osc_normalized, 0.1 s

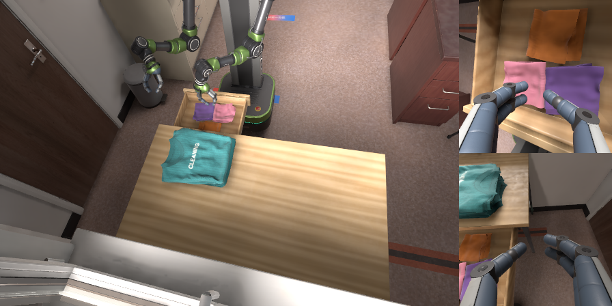R 565 -379 921, 70 -1 -72, 1 -100 2, 27, tips 0 -23 146, 12 21 146, -12 22 147. L 517 -81 787, 20 32 -92, 6 -95 -32, 24, tips 0 21 145, 12 -20 146, -12 -20 146. Base. Camera 1397 365 2022, -41 -19 -89, -20 97 -11

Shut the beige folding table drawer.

[0.000, 0.000, 0.000, 0.000, 0.000, 0.000, 0.56, 0.000, 0.000, 0.000, 0.000, 0.000, 0.000, 0.000, 0.000, 0.000, 0.012, 0.037, 0.046, -0.036, -0.003, -0.004, 0.62, 0.000, 0.000, 0.000, 0.000, 0.000, 0.000, 0.000, 0.000, 0.000, 0.000, 0.000, 0.000]
